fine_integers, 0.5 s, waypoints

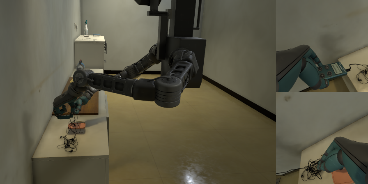R 593 -113 137, -4 93 -36, 89 -14 -44, 0, tips 15 41 125, 17 50 125, 6 45 63, -10 43 56. L 605 300 279, -6 -27 -96, -100 -2 7, 25, tips 14 -20 124, 14 -75 125, 6 -45 63, -10 -43 55. Base. Camera 452 1412 715, -15 -95 -28, -99 15 4
59335,-11281,13670,-17001,-10651,-6800,0,1458,4083,12511,1688,4960,12510,639,4476,6272,-1000,4277,5561,60547,29981,27923,20776,-20208,2127,2461,1448,-2031,12436,1394,-7500,12530,628,-4483,6304,-992,-4294,5523,0,0,0

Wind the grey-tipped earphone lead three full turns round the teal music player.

59456,-11707,13101,-16993,-10650,-6810,59,1786,6669,11438,2192,2583,11308,641,4455,6281,-998,4280,5553,60590,32502,26010,20773,-20205,2132,962,1700,-4698,11730,1801,-4805,11830,629,-4491,6305,-987,-4209,5585,0,45,-1
